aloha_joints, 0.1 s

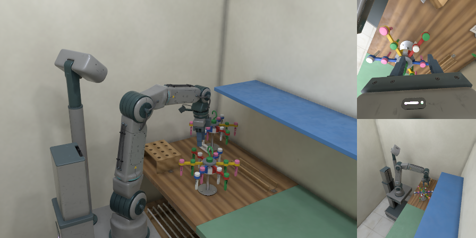R joints -31 3 -12 99 -2 75 62, 457 128 226, 6 -2 -100, 68 73 3, 56. Torso joints 377. Base. Camera -287 -1035 934, 43 81 -40, 89 -46 3
[-0.542, 0.045, -0.216, 1.736, -0.031, 1.309, 1.086, 0.51, 0.377, 0.000, 0.000, 0.000]

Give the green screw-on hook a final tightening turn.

[-0.479, 0.034, -0.273, 1.682, -0.003, 1.399, 1.243, 0.51, 0.377, 0.000, 0.000, 0.000]
